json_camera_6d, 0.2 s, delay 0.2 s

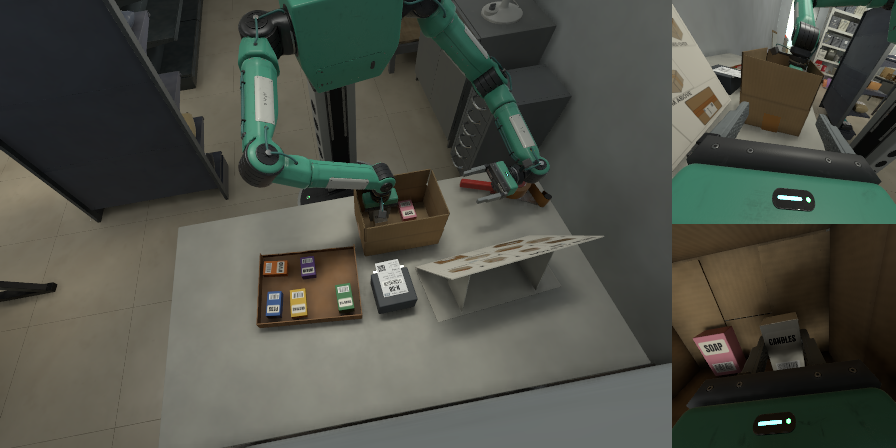R 154 -28 1191, 7 54 84, -98 18 -3, 46. L 459 -124 1108, -96 26 1, -23 -86 46, 100. Base. Camera 1066, -7 -51 -86
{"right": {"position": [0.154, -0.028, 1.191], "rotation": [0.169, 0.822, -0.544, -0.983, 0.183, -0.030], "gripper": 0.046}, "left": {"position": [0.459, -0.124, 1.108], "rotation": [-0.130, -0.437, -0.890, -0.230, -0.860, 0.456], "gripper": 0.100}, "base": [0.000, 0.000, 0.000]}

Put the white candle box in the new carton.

{"right": {"position": [0.155, -0.019, 1.207], "rotation": [0.170, 0.821, -0.545, -0.983, 0.183, -0.031], "gripper": 0.040}, "left": {"position": [0.459, -0.124, 1.108], "rotation": [-0.129, -0.438, -0.890, -0.230, -0.860, 0.456], "gripper": 0.100}, "base": [0.000, 0.000, 0.000]}
